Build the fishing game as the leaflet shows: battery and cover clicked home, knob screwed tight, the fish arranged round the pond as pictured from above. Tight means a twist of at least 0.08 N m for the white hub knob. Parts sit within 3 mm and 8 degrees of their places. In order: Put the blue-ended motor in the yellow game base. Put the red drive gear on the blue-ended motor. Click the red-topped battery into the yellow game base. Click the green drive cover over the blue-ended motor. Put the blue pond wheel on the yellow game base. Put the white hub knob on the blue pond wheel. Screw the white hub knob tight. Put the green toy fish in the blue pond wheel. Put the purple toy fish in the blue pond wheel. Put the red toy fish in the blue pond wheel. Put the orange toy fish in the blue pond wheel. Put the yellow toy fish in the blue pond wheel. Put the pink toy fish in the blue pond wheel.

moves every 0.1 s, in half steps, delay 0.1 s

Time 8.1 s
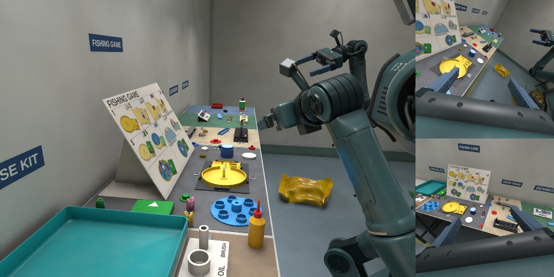C517 R586513518407535490479471594110e661565526 L540537402494536593595473517110e575578323

hold
B500499501
B501497504
B502494507
B503490511
B503487515
B504484519
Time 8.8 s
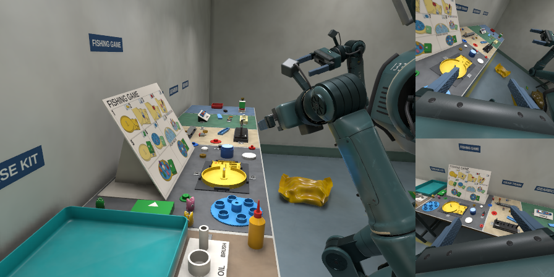C517 R585513519407535488478471593110e660565529 L541537402492536593594473518110e577578324

B505481522
B506478525
B507476528
B508473531
B508471534
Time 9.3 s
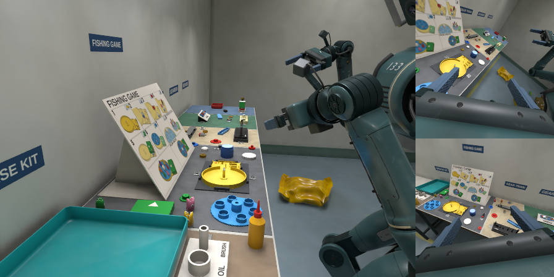C517 R578513524408535481470471591110e652565540 L545536405484536592593473526110e587579329

B509469537
B510467539
B510465541
B510463543
B511462545
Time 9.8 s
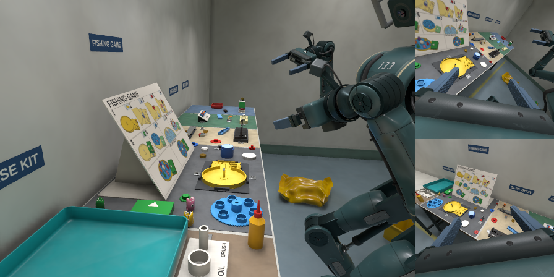C517 R567513532412535468458471586110e638565557 L550537408472536589588473539110e602579339

B512461546
B512460546
B512459548
B512460547
B512459548
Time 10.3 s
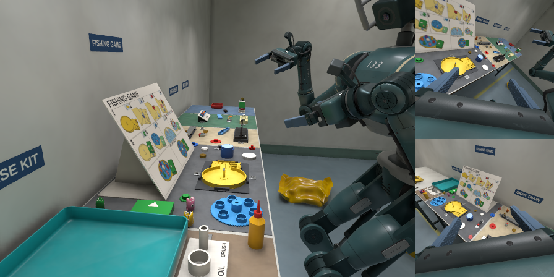C517 R552513539418535454444471578110e618565576 L556536414458536583581473553110e619579355

B512460547
B512460547
B512461546
B511461545
B511463543
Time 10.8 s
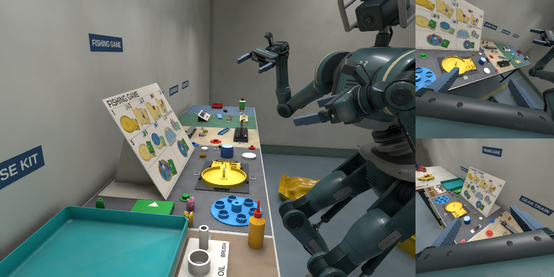C517 R536513543427535441432471567110e594565591 L560537421444536575570473566110e633579374

B511464542
B510467539
B509469537
B508471535
B508472532
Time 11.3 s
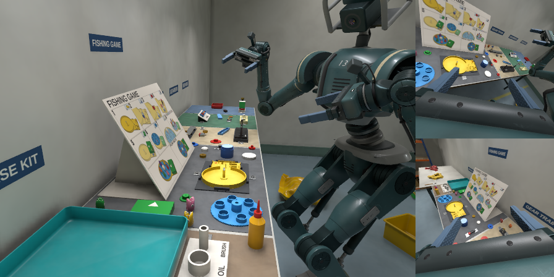C517 R521513545437535431422471556110e572565601 L564536428434536566560473575110e642579391

B507475529
B506478526
B505481522
B504484519
B503487515
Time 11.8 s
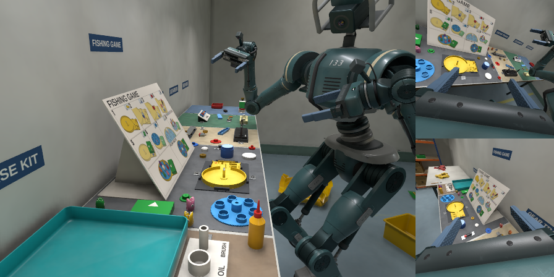C517 R511513544444535425417471548110e556565605 L565537432427536558552473581110e647579404

B503490512
B502493508
hold
hold
hold
